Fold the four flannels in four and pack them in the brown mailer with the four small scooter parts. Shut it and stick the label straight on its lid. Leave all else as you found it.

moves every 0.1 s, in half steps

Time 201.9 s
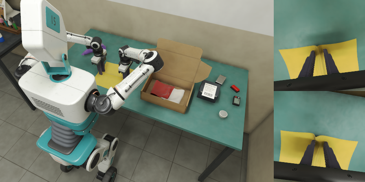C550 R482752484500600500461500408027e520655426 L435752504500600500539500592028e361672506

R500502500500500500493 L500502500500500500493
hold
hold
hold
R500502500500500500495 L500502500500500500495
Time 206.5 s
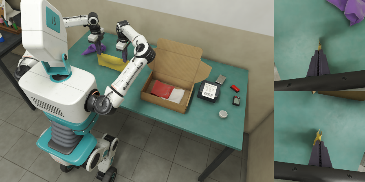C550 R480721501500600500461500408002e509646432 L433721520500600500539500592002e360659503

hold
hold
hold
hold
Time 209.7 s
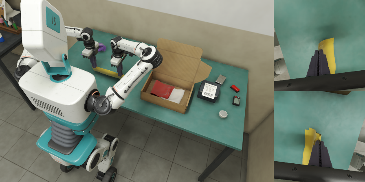C550 R472733478500600500461500408002e517644422 L425733498500600500539500592002e351661504

R493518476e501496494 L491518477
R491520475 L493520478
R491520477 L493522478
R491522477 L491522477
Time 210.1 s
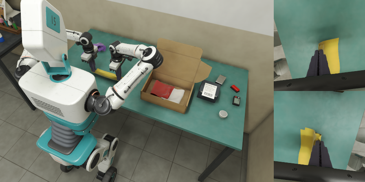C550 R470738473500600500461500408002e517644421 L424738493500600500539500592002e350663504

R493522478 L491522477
R493522478 L491522477
R493524478 L493524478
R491526477 L493524478
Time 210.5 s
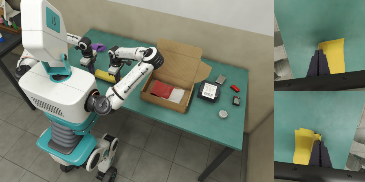C550 R468743468500600500461500408002e518645421 L422743488500600500539500592002e349665505

R493526478 L491524477
R493526478 L491526477
R493526478 L491528477e504504501
R493524478498500500510 L493526480498500501510
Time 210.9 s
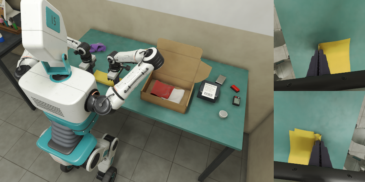C550 R467749463500600500461500408002e518646421 L420749483500600500539500592002e350666505

R494516484495496503506 L495516486495496503506
R496508491491494504510 L498508491491494504510
R499502496489492504500 L499502496489492504500
R497502495491492504505 L497500495489492504514
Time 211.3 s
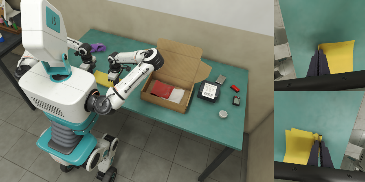C550 R466750461498600493466493406006e519648423 L420750481498600493534507594005e350668506

R498500493493496504500 L498500493491496502500
R498500491493498502514 L498500491495498503513
R496500489494500501500 L496500489495500503500
R495500486494500501519e495496503 L495500486495500503505
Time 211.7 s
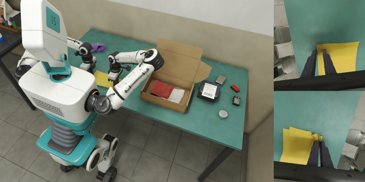C550 R465750459496599489467488406012e519650424 L419750479496599489533512594026e350669506

R494500482495500503500e499496498 L494500482494500501500
R493500480495500503507 L493500480494500501504
R493500478493500502500 L491500477495500503500
R493500480 L491500477495500503500
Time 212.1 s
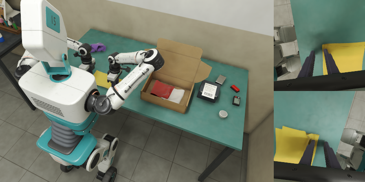C550 R464750455494599484467483407030e519649423 L417750475494599485533516593030e350670506

R495500486498500501500 L495500485
L499500496
hold
hold
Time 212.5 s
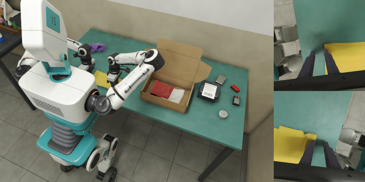C550 R463750453494598484467483407030e520649423 L417750473494599484533517593030e350670506

R503492505505504497503 L500486502502502499503
R506482510509508496506 L499472504507504498504
R509482514511508496500 L501466504509506496500
R512488519511508496511 L501468506509506496506
